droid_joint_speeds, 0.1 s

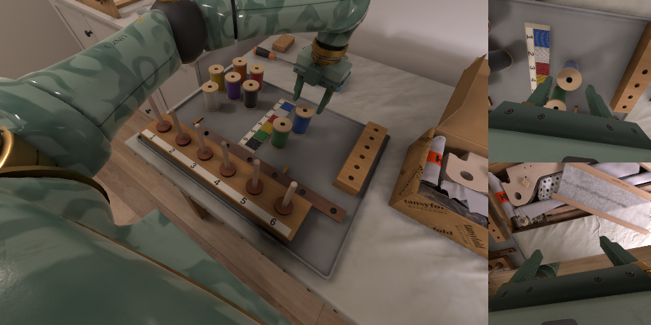R joints 152 -10 121 78 10 102 96, 537 -430 323, 0 0 -100, 0 -100 0, 110. L joints 104 23 -86 71 125 -115 79, 631 150 117, -1 2 -100, -11 -99 -2, 64. Torso joints 186. Base. Head 36 57. Camera 194 41 463, 44 32 -84, 59 -80 0

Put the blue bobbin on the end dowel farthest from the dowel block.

[0.00, 0.00, 0.00, 0.00, 0.00, 0.00, 0.00, 0.00, -0.08, -0.02, 0.01, -0.05, -0.10, 0.07, -0.07, 0.42, 0.000, 0.000, 0.000, 0.00, 0.00, 0.00]
